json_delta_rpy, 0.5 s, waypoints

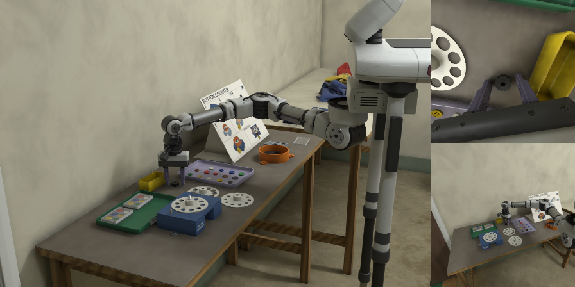R 853 -14 16, 0 0 -100, 100 9 0, 48. Base. Camera 363 1716 781, 18 -93 -32, -98 -18 -3

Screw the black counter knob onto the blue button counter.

{"arm": {"position": {"x": 0.2, "y": 0.6, "z": 0.4}, "rotation": {"roll": 0.0, "pitch": -0.1, "yaw": 0.0}, "grip": 0.07}, "base": {"forward": 0.0, "left": 0.1, "turn_left": 0.0}}
